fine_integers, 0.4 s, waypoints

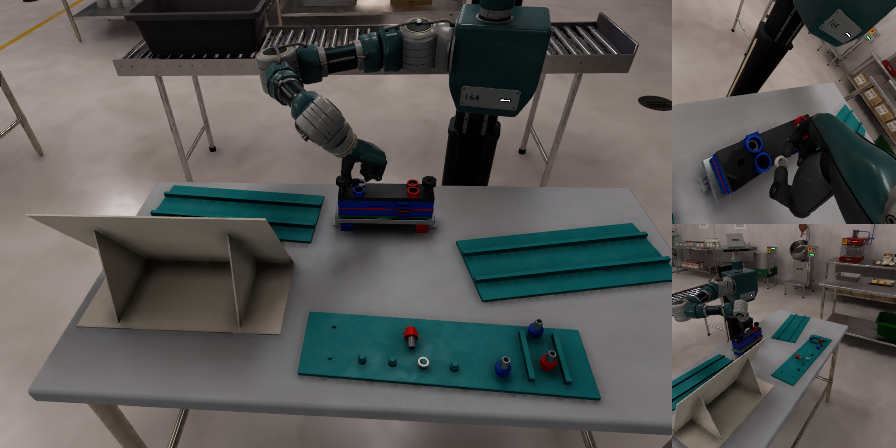R 378 -224 141, 1 0 -100, -73 69 -1, 6, tips 18 32 107, 19 60 108, 6 45 62, -10 42 56, -22 42 51. Base. Camera 1182 -18 751, -71 -24 -66, -29 96 -4
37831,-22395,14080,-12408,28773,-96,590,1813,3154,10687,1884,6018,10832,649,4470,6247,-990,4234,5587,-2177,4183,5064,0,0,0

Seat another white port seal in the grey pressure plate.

36700,-23351,12342,-13314,28448,-145,0,1837,3472,10503,1959,5470,10547,651,4473,6240,-1003,4260,5583,-2105,4100,5119,2,1,2
